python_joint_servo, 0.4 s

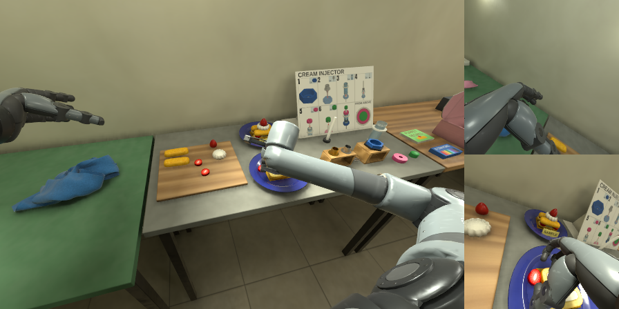R joints 15 72 -23 123 36 -81 88, 557 -346 40, 8 13 -99, 77 -64 -2, 27, tips 17 17 108, 27 76 109, 6 44 75, -13 41 66. L joints 48 69 -12 121 -123 70 -75, 574 112 331, 49 -70 -52, -84 -55 -5, 96, tips 17 13 122, 29 -106 123, 6 -107 125, -18 -107 121. Torso joints 587. Base. Head -23 39. Camera 129 -34 503, 71 -31 -63, -40 -92 0
right.servo_j([0.263, 1.249, -0.408, 2.145, 0.632, -1.414, 1.528])
right.gripper.move(0.027)
right.move_thumb(0.017, 0.017, 0.108)
right.move_index(0.027, 0.076, 0.109)
right.move_middle(0.006, 0.044, 0.075)
right.move_ring(-0.013, 0.041, 0.066)
left.servo_j([0.835, 1.208, -0.215, 2.107, -2.153, 1.222, -1.302])
left.gripper.move(0.096)
left.move_thumb(0.017, 0.013, 0.122)
left.move_index(0.029, -0.106, 0.123)
left.move_middle(0.006, -0.107, 0.125)
left.move_ring(-0.018, -0.107, 0.121)
torso.move(0.587)
base.move(0.000, 0.000, 0.000)
head.move(-0.406, 0.683)

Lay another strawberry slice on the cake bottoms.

right.servo_j([0.324, 1.200, -0.526, 2.101, 0.538, -1.482, 1.551])
right.move_thumb(0.017, 0.016, 0.108)
right.move_middle(0.006, 0.044, 0.074)
